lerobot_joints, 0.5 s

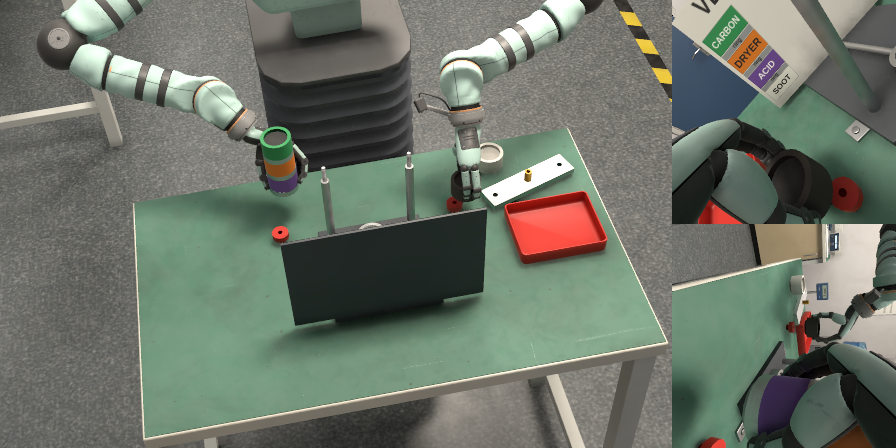R joints 39 72 -73 132 24 -31 7, 364 -149 93, 61 4 -79, 0 100 6, 49, tips 12 7 105, 18 69 105, 3 68 105. L joints 47 58 -67 120 51 -85 103, 439 183 80, 0 0 -100, -100 1 0, 49, tips 13 -8 105, 18 -70 105, 3 -70 105. Torso joints 341. Base. Camera 1727 -168 1479, -66 5 -75, 17 98 -8
{"right_j1.pos": 39.2, "right_j2.pos": 71.9, "right_j3.pos": -72.6, "right_j4.pos": 132.2, "right_j5.pos": 23.6, "right_j6.pos": -30.7, "right_j7.pos": 7.4, "right_grip.pos": 60, "right_thumb_x.pos": 12.2, "right_thumb_y.pos": 7.2, "right_thumb_z.pos": 104.5, "right_index_x.pos": 17.8, "right_index_y.pos": 68.6, "right_index_z.pos": 105.2, "right_middle_x.pos": 3.4, "right_middle_y.pos": 68.3, "right_middle_z.pos": 105.0, "left_j1.pos": 47.4, "left_j2.pos": 57.8, "left_j3.pos": -66.8, "left_j4.pos": 119.7, "left_j5.pos": 51.0, "left_j6.pos": -84.9, "left_j7.pos": 103.3, "left_grip.pos": 61, "left_thumb_x.pos": 12.8, "left_thumb_y.pos": -8.0, "left_thumb_z.pos": 104.6, "left_index_x.pos": 18.1, "left_index_y.pos": -69.6, "left_index_z.pos": 105.3, "left_middle_x.pos": 3.3, "left_middle_y.pos": -69.6, "left_middle_z.pos": 105.1, "t1.pos": 341.1, "forward.pos": 0.0, "left.pos": 0.0, "turn_left.pos": 0.0}

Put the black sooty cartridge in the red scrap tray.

{"right_j1.pos": 39.3, "right_j2.pos": 72.0, "right_j3.pos": -72.6, "right_j4.pos": 132.4, "right_j5.pos": 23.7, "right_j6.pos": -30.9, "right_j7.pos": 7.4, "right_grip.pos": 42, "right_thumb_x.pos": 13.0, "right_thumb_y.pos": 30.2, "right_thumb_z.pos": 101.5, "right_index_x.pos": 17.1, "right_index_y.pos": 53.3, "right_index_z.pos": 103.2, "right_middle_x.pos": 3.7, "right_middle_y.pos": 59.9, "right_middle_z.pos": 103.2, "left_j1.pos": 47.6, "left_j2.pos": 67.1, "left_j3.pos": -64.2, "left_j4.pos": 105.7, "left_j5.pos": 54.6, "left_j6.pos": -62.0, "left_j7.pos": 81.3, "left_grip.pos": 43, "left_thumb_x.pos": 13.1, "left_thumb_y.pos": -29.9, "left_thumb_z.pos": 101.6, "left_index_x.pos": 17.7, "left_index_y.pos": -56.4, "left_index_z.pos": 104.2, "left_middle_x.pos": 3.3, "left_middle_y.pos": -60.5, "left_middle_z.pos": 103.1, "t1.pos": 340.9, "forward.pos": 0.0, "left.pos": 0.0, "turn_left.pos": 0.0}
